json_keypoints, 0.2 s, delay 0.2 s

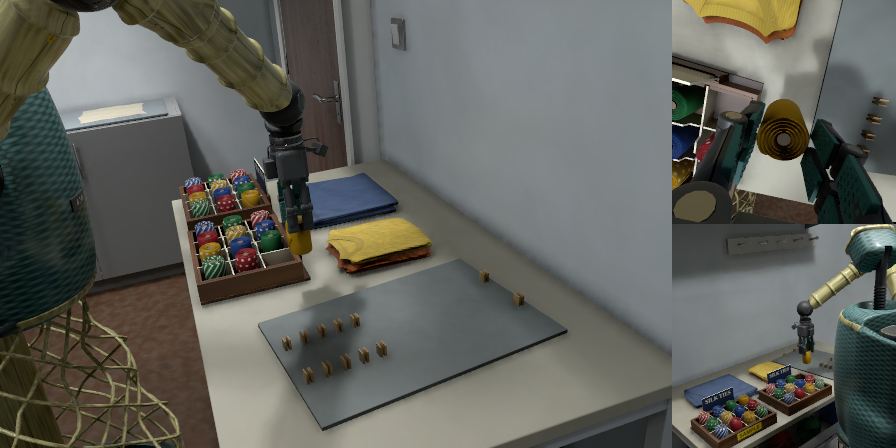R 628 -17 174, 1 -1 -100, 27 -96 1, 48. Base. Camera 721 -1089 630, -1 91 -41, 100 -3 -9
{"arm": {"points": [627.5, -16.2, 293.5, 619.0, 15.3, 173.1, 637.2, -50.0, 173.9]}, "base": [0.0, 0.0, 0.000]}

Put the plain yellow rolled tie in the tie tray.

{"arm": {"points": [573.9, 49.3, 291.0, 565.5, 79.3, 170.9, 582.4, 18.6, 171.0]}, "base": [0.2, 0.0, 0.000]}
